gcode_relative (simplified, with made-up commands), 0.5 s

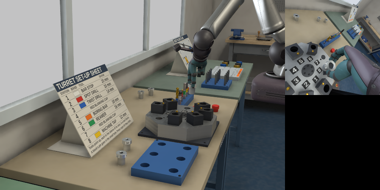R 390 195 210, 1 0 -100, 50 -87 0, 30, tips 15 23 124, 24 68 125, 7 67 126, -10 43 56, -22 42 50. Base. Camera -185 1636 590, 48 -83 -27, -86 -50 2

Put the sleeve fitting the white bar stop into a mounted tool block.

G91 G1 X-56.1 Y12.7 Z-42.5 A0.0 B0.0 C0.0 S15.0
